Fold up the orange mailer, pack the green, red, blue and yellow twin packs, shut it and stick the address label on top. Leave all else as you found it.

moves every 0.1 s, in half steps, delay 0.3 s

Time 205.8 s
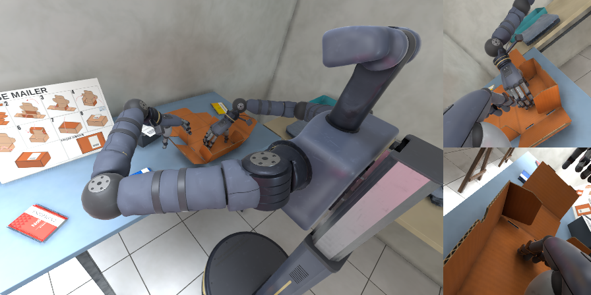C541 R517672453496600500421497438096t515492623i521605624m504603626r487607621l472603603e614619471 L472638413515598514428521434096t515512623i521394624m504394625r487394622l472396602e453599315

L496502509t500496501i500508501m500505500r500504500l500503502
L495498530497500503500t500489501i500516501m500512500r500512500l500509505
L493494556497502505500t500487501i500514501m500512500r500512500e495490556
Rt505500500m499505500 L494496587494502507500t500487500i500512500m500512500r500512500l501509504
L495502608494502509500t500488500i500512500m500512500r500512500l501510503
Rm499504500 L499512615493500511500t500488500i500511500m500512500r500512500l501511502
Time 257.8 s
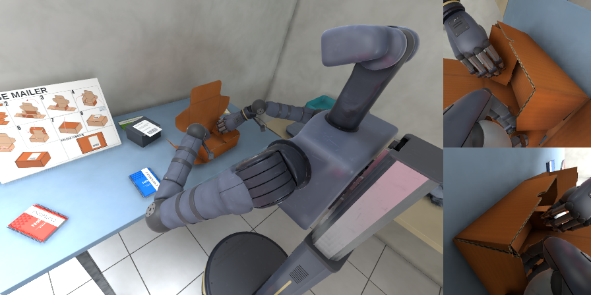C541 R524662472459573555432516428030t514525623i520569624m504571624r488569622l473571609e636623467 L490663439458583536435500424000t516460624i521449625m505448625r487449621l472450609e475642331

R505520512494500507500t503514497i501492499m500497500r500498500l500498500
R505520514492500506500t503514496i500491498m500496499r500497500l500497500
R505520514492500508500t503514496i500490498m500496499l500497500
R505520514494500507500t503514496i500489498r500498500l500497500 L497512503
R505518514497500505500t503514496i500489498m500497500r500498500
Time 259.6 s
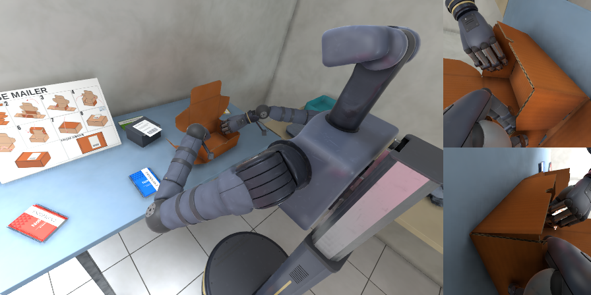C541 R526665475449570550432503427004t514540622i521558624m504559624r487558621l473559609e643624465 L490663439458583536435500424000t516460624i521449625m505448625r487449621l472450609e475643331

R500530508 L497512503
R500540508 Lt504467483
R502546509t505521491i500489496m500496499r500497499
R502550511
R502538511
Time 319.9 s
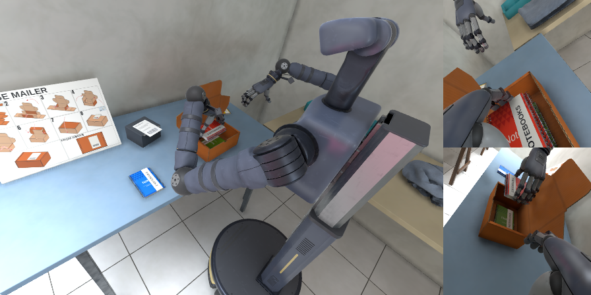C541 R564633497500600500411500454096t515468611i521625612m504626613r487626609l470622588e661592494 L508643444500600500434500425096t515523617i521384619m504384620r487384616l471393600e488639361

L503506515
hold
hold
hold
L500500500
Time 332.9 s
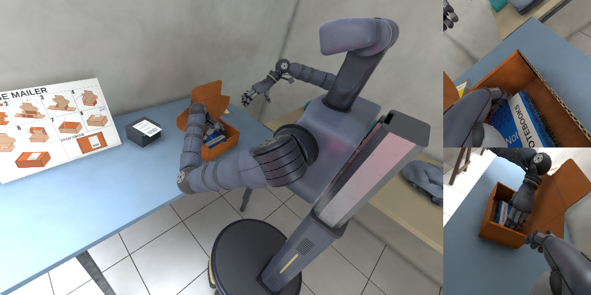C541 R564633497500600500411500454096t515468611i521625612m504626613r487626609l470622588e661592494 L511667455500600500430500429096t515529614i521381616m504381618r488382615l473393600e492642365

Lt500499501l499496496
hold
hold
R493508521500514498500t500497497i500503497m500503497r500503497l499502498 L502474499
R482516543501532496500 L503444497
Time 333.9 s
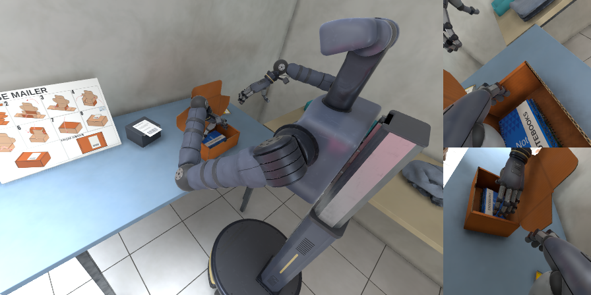C541 R560636505503600500403503474096t515465608i521628609m504629610r487629606l470623586e658594496 L511656454499600500430500429096t515532611i521375611m504374612r488374609l471379588e490639367

R410532569503564503500 L451484402500486498500
R407530570503564505500 L445488403500486500500
R409530571505566505500 L442484408498486500500
R416530566505566503500 L437480411498484500500
R424528558505564503500e398518496 L432478414498482501500
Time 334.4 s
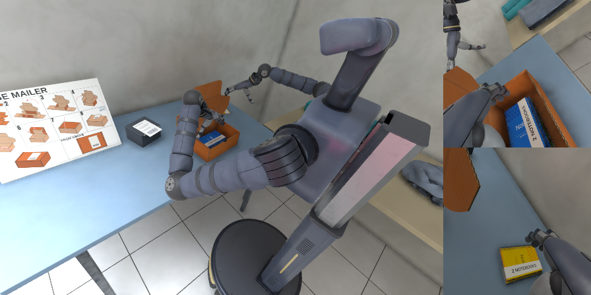C541 R540646525503600498406504534096t515465608i521628609m504629610r487629606l470623586e639604501 L504643435501600502436502423096t515532611i521375611m504374612r488374609l471379588e484638352

R445528542506556501500 L427476419498480501500e492478422
R467524527504546501500 L427474425498480500500e494476431
R485522513502534500500 L437476438498482500500e495476441
R495514505502522500500 L447480448498486501500e497478454
R500508502502512500500 L462488462498490501500
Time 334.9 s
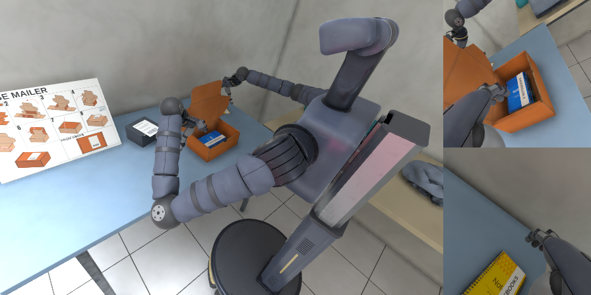C541 R519654541500600500440500580096t515465608i521628609m504629610r487629606l470623586e612611501 L486638411500600501449501414096t515532611i521375611m504374612r488374609l471379588e480633327

L474492473498492501500
L487496487
hold
hold
hold
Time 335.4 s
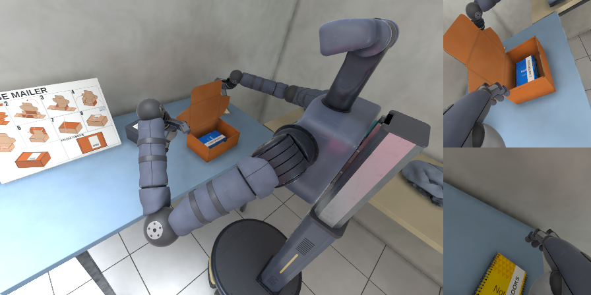C541 R517658543499600501457499590096t515465608i521628609m504629610r487629606l470623586e607613499 L473633398500600500461500408096t515532611i521375611m504374612r488374609l471379588e480628315

hold
R502518499
R506538499
R508546502500502500500
R506544501
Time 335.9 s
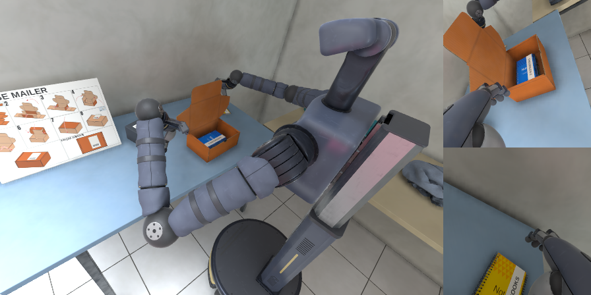C541 R517658543499600501456499590096t515465608i521628609m504629610r487629606l470623586e607613499 L472633398499600500461500408096t515532611i521375611m504374612r488374609l471379588e480628315

R502544500
R500544498
R500534500
R500524500
R502512500
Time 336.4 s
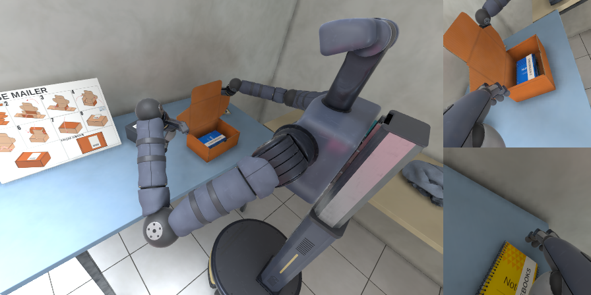C541 R518670543499600501457499590096t515465608i521628609m504629610r487629606l470623586e607617498 L473633398499600500461500408096t515532611i521375611m504374612r488374609l471379588e480628315

hold
hold
Rt500503503i500496503m500496503r500496504l502496504
Rt500506505i500495504m500495504r500495504l502495505
Ri500496504m500495504r500495504
Ri500496504m500495504r500494504l501498502
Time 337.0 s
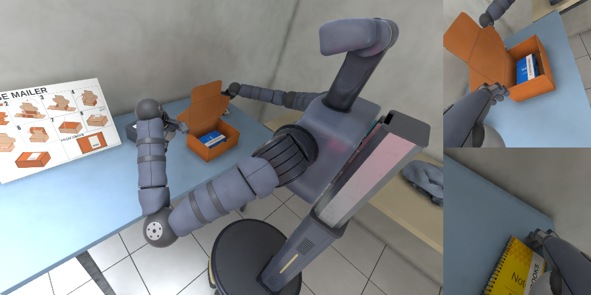C541 R518675543499600501457499590096t515465608i521628609m504629610r487629606l470623586e607620496 L473633398499600500461500408096t515532611i521375611m504374612r488374609l471379588e480628315

Ri500495504m500495504r500495504l500498502
Rt500502501i500494504m500495504r500495504l500498502
Rt500502501i500494504m500495503r500496503l500498503
Rt500503502i500499500m500494504r500495503
Rt500497498r500495503l500496504
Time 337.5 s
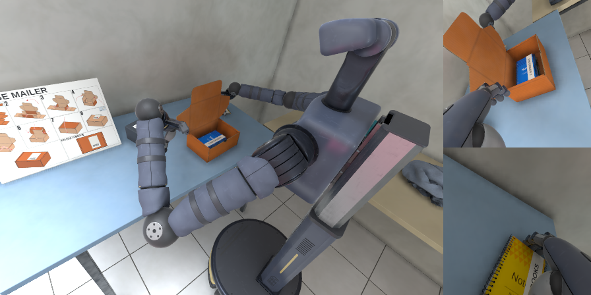C541 R519675543499600501457499590096t515471613i521621615m504621616r488621613l472618591e607620496 L473633398499600500461500408096t515532611i521375611m504374612r488374609l471379588e480628315

Rt500497498i500501499m500494503r500499500l500495504
Rm500493504r500501499l500495504
Rm500492504l500496503
Rm500492504l500496503
Rm500490504l500493505
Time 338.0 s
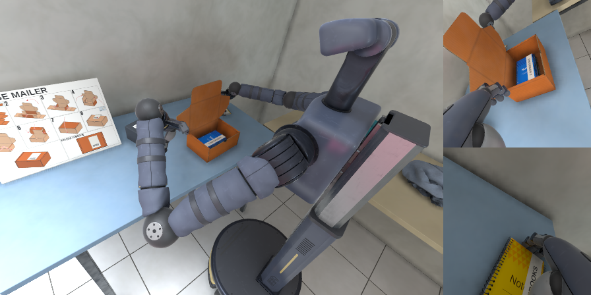C541 R518674544499600502457498590096t515470612i521618616m504618619r487615617l472612596e607620496 L473633398499600500461500408096t515532611i521375611m504374612r488374609l471379588e480628315

Rm500490504
Rm500489504l500495503
Rm500489503
Rm500489503
hold
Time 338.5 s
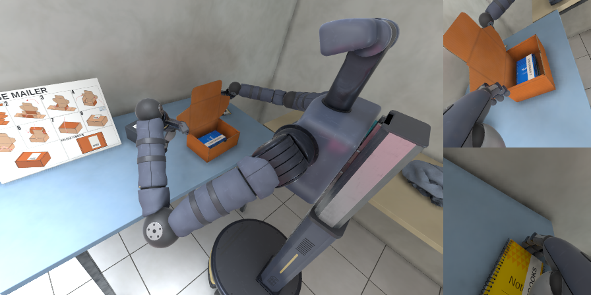C541 R518674544499600502457497590096t515469612i521619616m504617622r487617615l472604603e607619497 L473633398499600500461500408096t515532611i521375611m504374612r488374609l471379588e480628315

Rl500498501
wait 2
Rm500495501r500501500l500505497
Rt500506504i500496502m500492501r500499500l500507496
Rt500513507i500492504m500490502r500498501
Rt501517508i500490504m500488502
Rt500512506i500494503
Rt500515506i500490504m500484504r500499501l500498502
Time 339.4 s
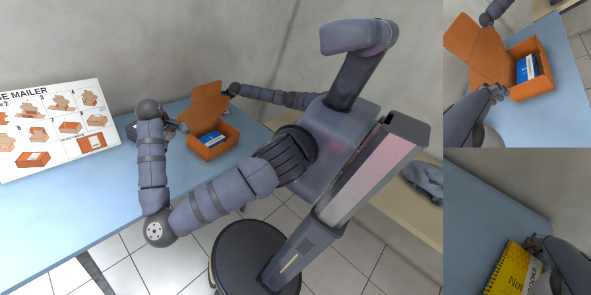C541 R518674544499600503457497590096t515472614i521617617m504615622r487617615l472605601e607619497 L473633398499600500461500408096t515532611i521375611m504374612r488374609l471379588e480628315

Rt499515505i500488504m501482504r500498501l500497502
Ri500487505r500497501
Rm501481504r500496501
hold
Rt497513504r500498501
R500508500
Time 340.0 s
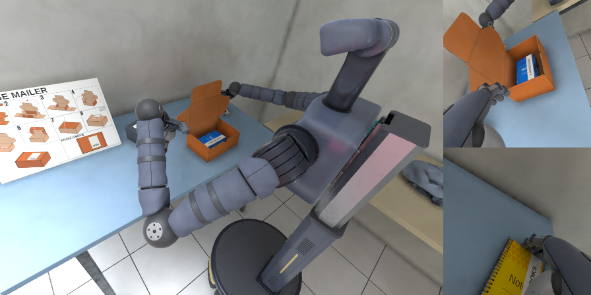C541 R518674544499600502457498590096t516477617i521615618m504615623r487615616l472604603e607619497 L473633398499600500461500408096t515532611i521375611m504374612r488374609l471379588e480628315

R500502500
R500492500
R500478500t497512504r501497501
R502460499
R510430492500494500500e521470515
R522404487502486500500e540458522
R538396480503478503500e565458522
R549402468503470503500t496512504e580460517
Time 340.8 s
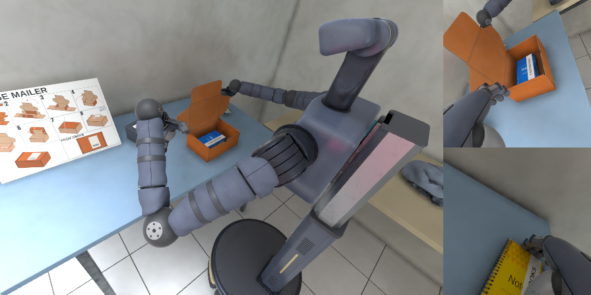C541 R519669543499600501457499590096t516476617i521614619m504614623r488615617l472604603e608618497 L472633398499600500461500408096t515532611i521375611m504374612r488374609l471379588e480628315

R554406462503464503500
R554408455503462503500
R552412447503460505500
R550418438503458505500
R548426429503456505500
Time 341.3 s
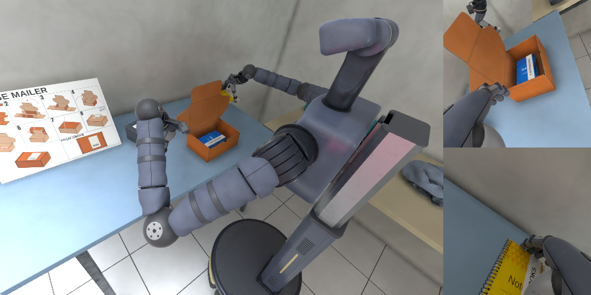C541 R529644537497600504438495578096t515475617i521614619m504613624r488614617l472604603e625607502 L473633398500600500461500408096t515532611i521375611m504374612r488374609l471379588e480628315

R546432420501454504500t497511503r500497501
R540440411501452504500
R533450403500450502500
R527466397498450501500
R517478393498450501500
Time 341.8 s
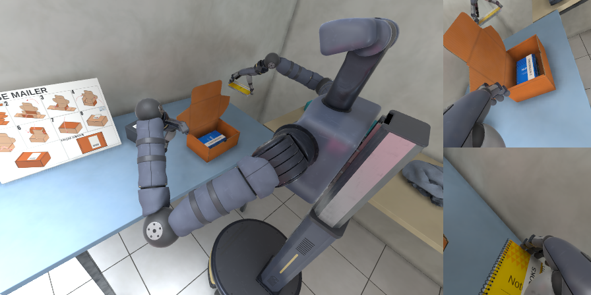C541 R542623519491599505413489548096t515476617i521614619m504613624r488614617l472604603e646597500 L473633398500600500461500408096t515532611i521375611m504374612r488374609l471379588e480628315

R508490389498448500500
R498504388499448498500e484502506
R485520392499448496500
R471530397499448494500
R457542405499450494500t497510503m500482503r500496502
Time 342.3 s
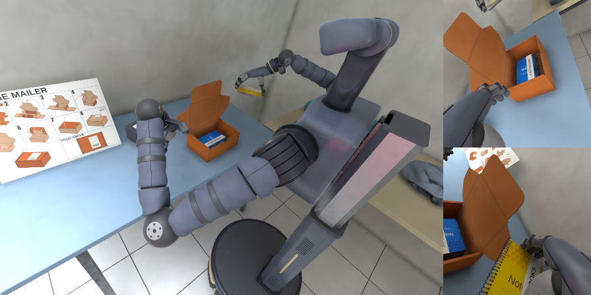C541 R548614491488599501401488504096t515476617i521614619m504614624r488614617l472604603e654593498 L473633398499600500461500408096t515532611i521375611m504374612r488374609l471379588e480628315

R443552419501452494500
R432560432501456494500
R425564445503458495500
R419566458503462497500r500495502
R419566470503466497500
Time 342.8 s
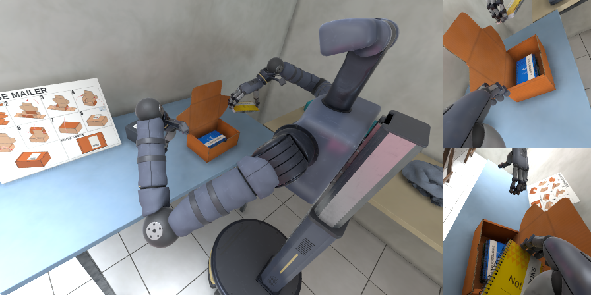C541 R540624465494600497410493457096t516476617i521614619m504614624r488614617l472604603e635601502 L473633398499600500461500408096t515532611i521375611m504374612r488374609l471379588e480628315

R427558480502474499500
R439546490502480499500
R456532496502486500500
R472520497502492500500
R486510499
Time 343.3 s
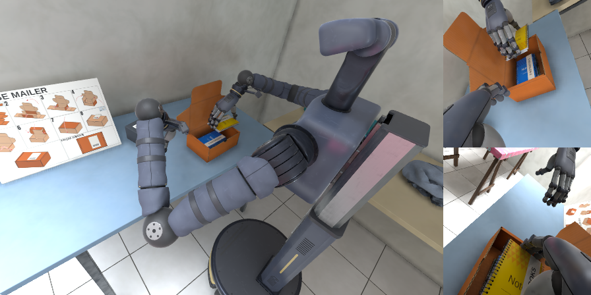C541 R519641454500600499429499430096t516476617i521614619m504613624r488614618l472604603e606613499 L472633398499600500461500408096t515532611i521375611m504374612r488374609l471379588e480628315

hold
hold
Rt495510503i500488504m501481503r500495502
R500502500
R497520505
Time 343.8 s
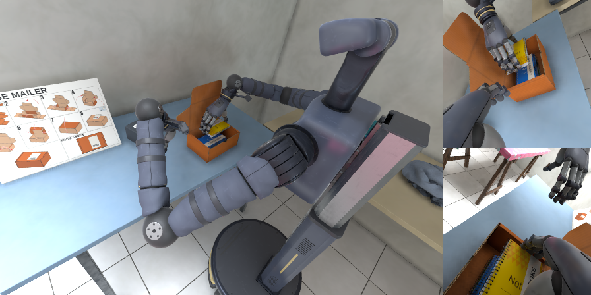C541 R512647453500600500434500425096t516476617i521614619m504613624r488614618l472604603e599615497 L472633398499600500461500408096t515532611i521375611m504374612r488374609l471379588e480628315

R494540509e503508497
R495550505
R500552502r501494502
R500544498
R500536500
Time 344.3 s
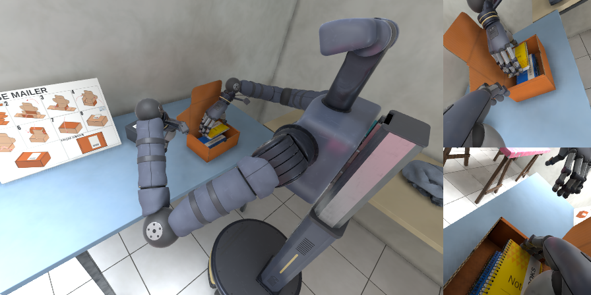C541 R511652455500600500434500425096t516476617i521614619m504613624r487613618l472604603e599616496 L472633398499600500461500408096t515532611i521375611m504374612r488374609l471379588e480628315

R500526500
R500518500t500509504i500491503m501486503r500496502
Rt498503501i500497501m500495501r500499501
R502504500t500500499i500501499m500501499r500501499l500501500
Rt499499499i500503499m500502499r500502498l500502499
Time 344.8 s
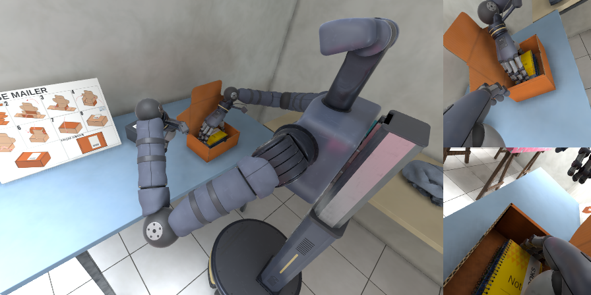C541 R510663455500600500434500425096t516475617i521614619m504613624r488613618l472604603e600621494 L472633398499600500461500408096t515532611i521375611m504374612r488374609l471379588e480628315

Rt499497498i500503498m500502498r500503498l500504497
Rt499496497i500503498m500503498r500503497
Rt498492493i500510492m500511490r500508494l499514489
Rt499495495i500507494m500509491r500508494
Rt500499498i499504497r500507495
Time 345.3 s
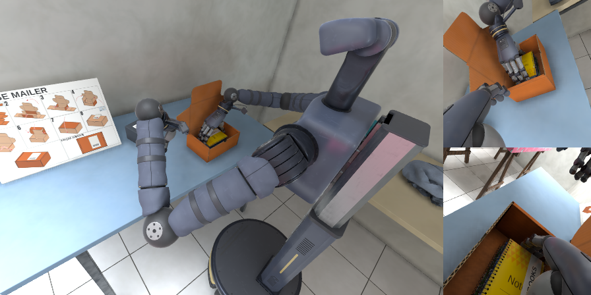C541 R511664455500600500434500425096t516472615i522617617m504617622r488617616l472605602e601621494 L473633398499600500461500408096t515532611i521375611m504374612r488374609l471379588e480628315

Rt500502501r500503498l499505495
Rl499503496
hold
hold
R500474498
R503450497
